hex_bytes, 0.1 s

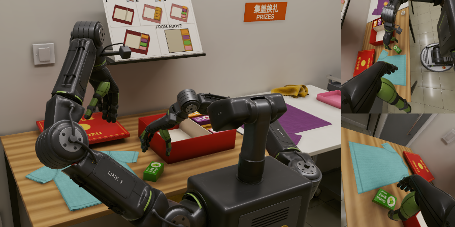R -26 632 1223, 1 100 0, -93 1 36, 71, tips 15 4 124, 21 90 126, 4 90 126, -13 90 122, -28 92 108. L -171 407 972, -17 91 -37, -41 -41 -82, 96, tips 15 12 123, 21 -106 124, 4 -106 125, -13 -107 122, -28 -104 102. Base. Camera 731, 1 37 93, 100 -4 0

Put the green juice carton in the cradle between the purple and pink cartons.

82D80D8C37FE7FF7E34F480C8498008007E4800800800800800800800800800800800800800800800800000800800800800800800800800800800800800800800800800800800
